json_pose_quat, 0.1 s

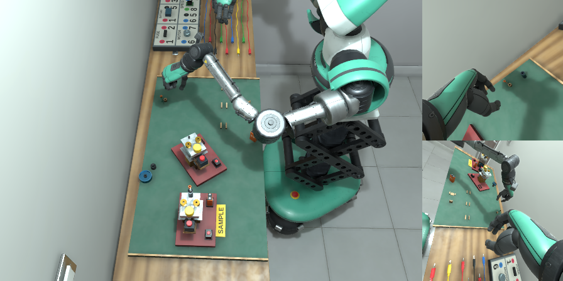R 456 -184 243, 0 0 -100, 50 86 0, 19, tips 15 30 124, 24 64 125, 6 64 125, -10 40 66, -22 39 59. L 642 67 128, -1 0 -100, -100 6 1, 14, tips 15 -26 124, 15 -66 125, 6 -44 74, -10 -40 66, -21 -39 59. Base. Camera 483 1014 1157, 2 -57 -82, -100 -2 0
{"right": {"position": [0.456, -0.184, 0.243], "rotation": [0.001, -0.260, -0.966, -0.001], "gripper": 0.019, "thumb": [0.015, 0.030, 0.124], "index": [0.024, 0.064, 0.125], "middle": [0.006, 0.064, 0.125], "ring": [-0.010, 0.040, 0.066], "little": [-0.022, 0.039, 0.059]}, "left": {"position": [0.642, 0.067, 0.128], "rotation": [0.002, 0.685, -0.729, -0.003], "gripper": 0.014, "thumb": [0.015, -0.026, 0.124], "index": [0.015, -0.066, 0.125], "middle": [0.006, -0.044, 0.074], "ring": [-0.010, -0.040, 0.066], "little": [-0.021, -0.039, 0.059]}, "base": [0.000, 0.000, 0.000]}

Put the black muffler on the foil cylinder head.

{"right": {"rotation": [0.001, -0.260, -0.966, -0.002], "thumb": [0.015, 0.029, 0.123], "ring": [-0.010, 0.041, 0.065]}, "left": {"position": [0.669, 0.011, 0.109], "rotation": [0.000, 0.628, -0.778, 0.001], "gripper": 0.009, "thumb": [0.015, -0.027, 0.124], "middle": [0.006, -0.043, 0.074], "ring": [-0.010, -0.041, 0.066]}}
